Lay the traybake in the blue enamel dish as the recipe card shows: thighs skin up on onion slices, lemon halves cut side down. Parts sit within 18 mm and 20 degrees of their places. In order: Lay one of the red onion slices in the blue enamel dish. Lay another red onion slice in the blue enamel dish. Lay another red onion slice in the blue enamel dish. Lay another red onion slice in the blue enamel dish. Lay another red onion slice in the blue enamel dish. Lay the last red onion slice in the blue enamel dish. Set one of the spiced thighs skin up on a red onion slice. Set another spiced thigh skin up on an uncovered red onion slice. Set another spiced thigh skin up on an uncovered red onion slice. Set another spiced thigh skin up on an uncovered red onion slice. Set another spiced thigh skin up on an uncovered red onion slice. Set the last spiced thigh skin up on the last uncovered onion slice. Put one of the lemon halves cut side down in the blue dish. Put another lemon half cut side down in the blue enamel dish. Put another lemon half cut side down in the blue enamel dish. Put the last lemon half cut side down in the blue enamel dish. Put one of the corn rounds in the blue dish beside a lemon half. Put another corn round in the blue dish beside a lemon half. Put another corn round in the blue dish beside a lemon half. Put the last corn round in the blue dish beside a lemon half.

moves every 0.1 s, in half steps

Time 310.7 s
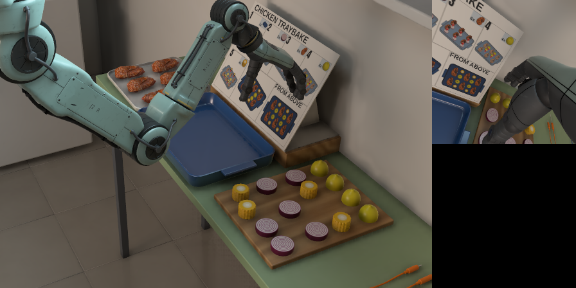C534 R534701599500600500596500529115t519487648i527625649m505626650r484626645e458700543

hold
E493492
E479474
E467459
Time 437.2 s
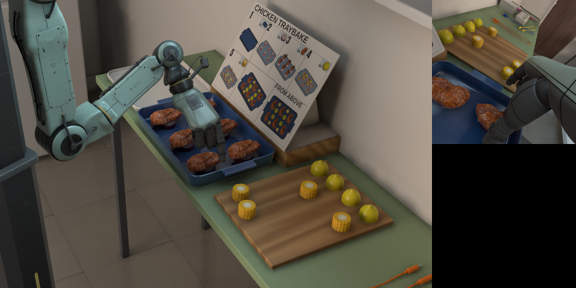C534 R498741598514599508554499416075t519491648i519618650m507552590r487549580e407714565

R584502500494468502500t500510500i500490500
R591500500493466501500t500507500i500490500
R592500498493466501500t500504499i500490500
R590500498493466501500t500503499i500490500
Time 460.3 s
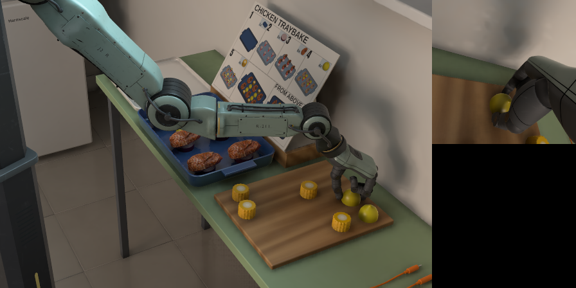C534 R588755566500600500600500498023t519527648i520586649m508552585r487548576e472689563

R484454508500498500500m500500496r500500497
R461454519500494500500m500500496r500501497
R439464530500492500500t501509498m500500496r500501497
R423472536501490502500
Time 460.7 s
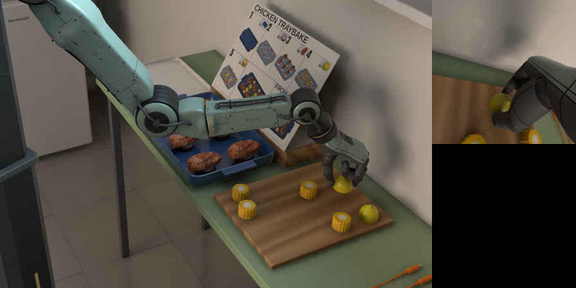C534 R580746570501600500600499502023t519527649i520587650m508552580r487549572e463696564

R412478542501488502500i501490498m500501497r500501497
R405488548500488503500
R403496552500488503500
R403500555500486503500m500501498r500502498
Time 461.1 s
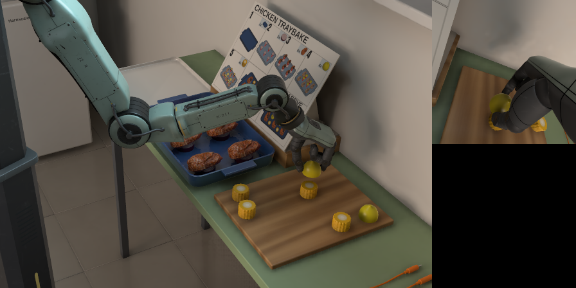C534 R560743580501600500599499510023t519527648i519586650m508553577r487550569e446706566

R404502557500486503500
R407502560501486502500
R409502563501486502500
R412500566500486503500
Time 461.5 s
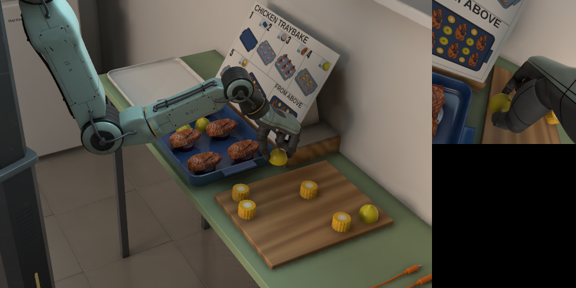C534 R539743593501600500598499521024t519527648i519586650m508554575r487552567e429711568

R416500570500486503500
R417502575503486503500
R419502578503484503500
R425504576501484502500
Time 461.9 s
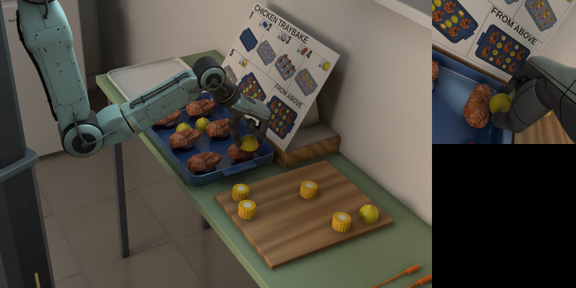C534 R521743609501600500595499531024t519527648i519586650m508554575r487552567e417713568

R431504573501486502500
R440506566501488502500
R454508551501490502500
R473506533
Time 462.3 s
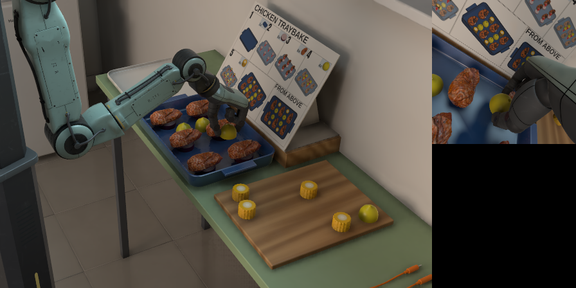C534 R508744623501600500592499540024t519527648i519586650m508554575r487552567e411714566

R489504515501498502500
hold
hold
hold
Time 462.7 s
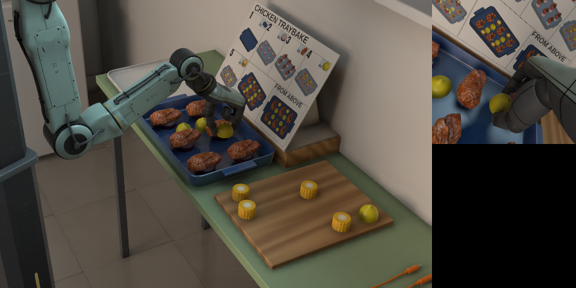C534 R506744625500600500591500540024t519527648i519586650m508554575r487552567e410714566

R499518498
R499536498
R497546500500502500500
R499544498500502500500
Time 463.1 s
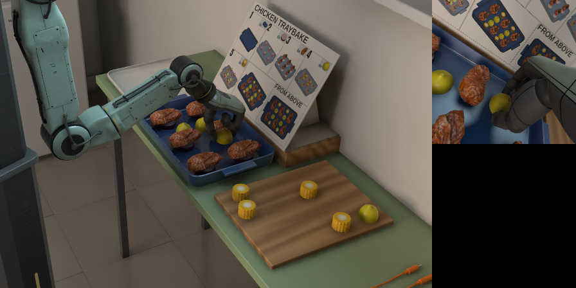C534 R506751625500600500592500540024t519527648i519586650m508554575r487552567e409714565

R499538498
R500530500
R500516500
hold
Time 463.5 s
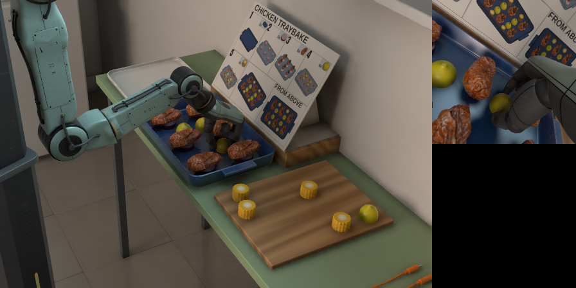C534 R506758625500600500592500540024t519527648i519586650m508554575r487552567e408714565

hold
R500502500t501507499i501493499
R500504500t500502500i500498500
Rt500499500i500501500
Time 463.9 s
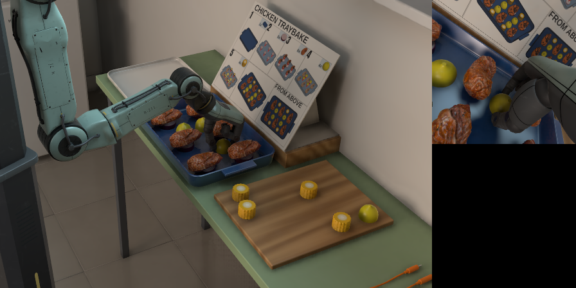C534 R506758625500600500592500540025t519526649i519587650m508554575r487552567e407714565

hold
Rt500499500i500501500
R500496500i500501500
R500472500t500497500i500503500
R503448497
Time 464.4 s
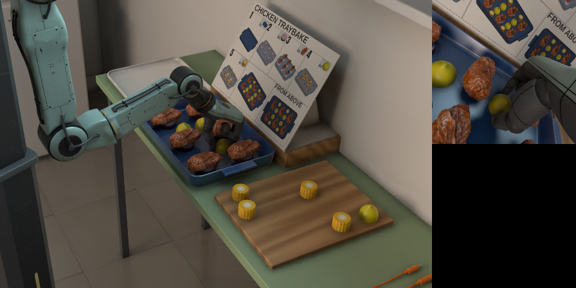C534 R506755625500600500592500540028t519525649i519589650m508554575r487552567e408714565

R520438483500504500500t500497500m500499504r500498504
R541442465500508500500m500499507r500497507
R563460450500512500500m500501508r500497508
R577480439498514501500m500500507r500499507
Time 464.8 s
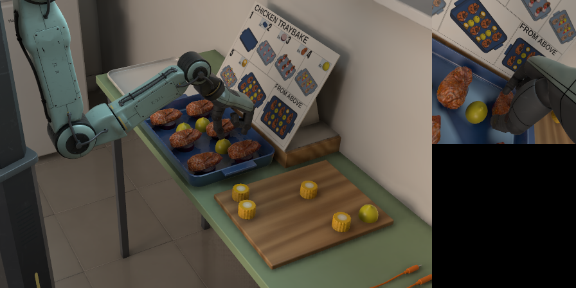C534 R514744618500600501594499534031t519522649i519591650m508553582r487549574e414714567

R583492434498516501500m500500507r500500505
R583498431500518500500m500499505r500500504
R581500432499516498500
R581498432499516498500
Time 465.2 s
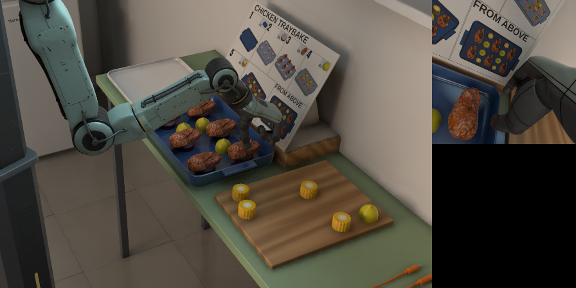C534 R533743603499600501597501523031t519522649i519591650m508552589r487548579e426712569

R581498432499516498500m500500501
R581500432499516498500
R583502434499516498500
R583500434499518498500
